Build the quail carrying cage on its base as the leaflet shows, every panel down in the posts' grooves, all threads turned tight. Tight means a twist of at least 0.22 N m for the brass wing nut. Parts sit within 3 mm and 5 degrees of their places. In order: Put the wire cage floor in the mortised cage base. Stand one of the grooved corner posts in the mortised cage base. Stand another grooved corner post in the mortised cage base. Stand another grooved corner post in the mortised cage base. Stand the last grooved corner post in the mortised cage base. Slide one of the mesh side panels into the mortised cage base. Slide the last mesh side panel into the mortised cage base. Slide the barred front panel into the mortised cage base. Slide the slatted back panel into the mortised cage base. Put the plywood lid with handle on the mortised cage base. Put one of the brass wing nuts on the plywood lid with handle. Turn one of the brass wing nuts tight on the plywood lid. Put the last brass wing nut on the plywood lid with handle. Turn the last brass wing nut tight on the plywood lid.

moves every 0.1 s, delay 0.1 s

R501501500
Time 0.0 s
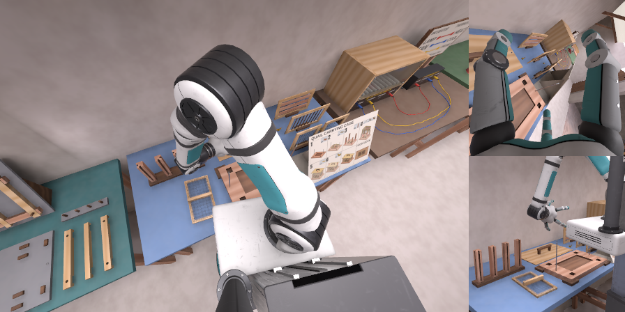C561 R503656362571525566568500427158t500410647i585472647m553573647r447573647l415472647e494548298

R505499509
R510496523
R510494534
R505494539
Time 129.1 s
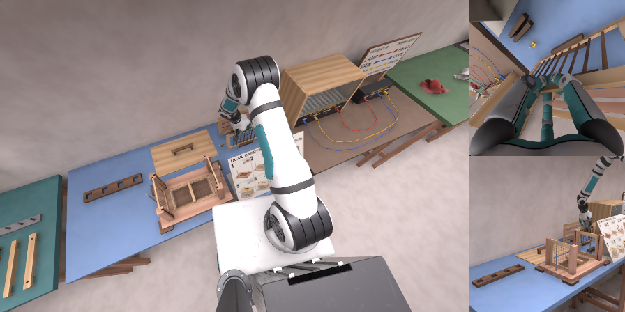C561 R518713412542588521461497592014t500492647i511497648m510516647r490516646l490498650e512576342

R493469494
R483465487t500503498
R474464482l507504496
R468465478
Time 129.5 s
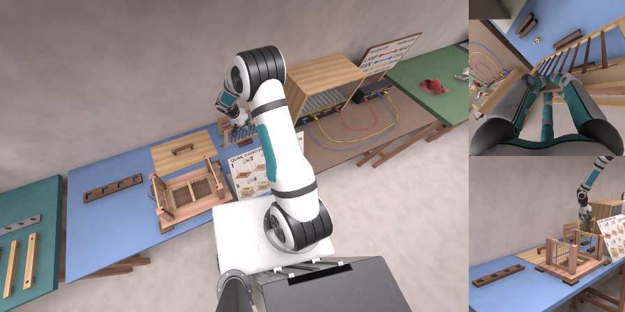C561 R514700409542588521461497592014t500492647i511497648m510516647r491516646l490498650e512567335

R466467477t500503498
R466468475
R466470474i495503497
R465471473t500503498
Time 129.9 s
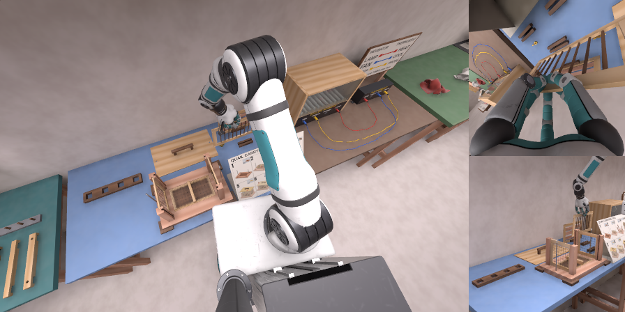C561 R499684400542588521461497592015t500492646i511497648m510516647r491516646l490498650e508557324

R465471472499500500500l506505496
R467472470
R469473469t500503498
R470473467499500500500
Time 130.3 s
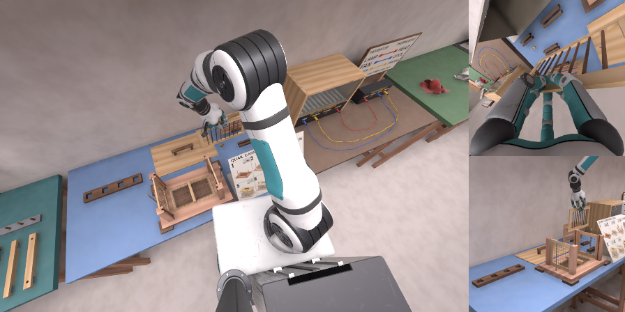C561 R483671387542588521461497592015t500492646i511497648m510516647r491516646l490498649e505550313

R472474465
R474476461
R476479458
R479483455t500502498i496503497
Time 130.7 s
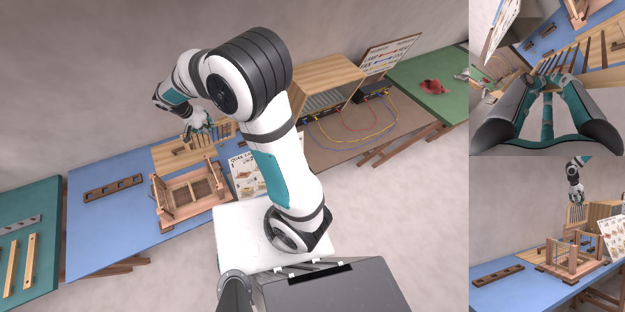C561 R470659371542588521460497592015t500492646i511497648m510516647r491516646l490498649e504544302

R482488453499500500500l505505497
R484493451i496504497
R486497449
R487501449
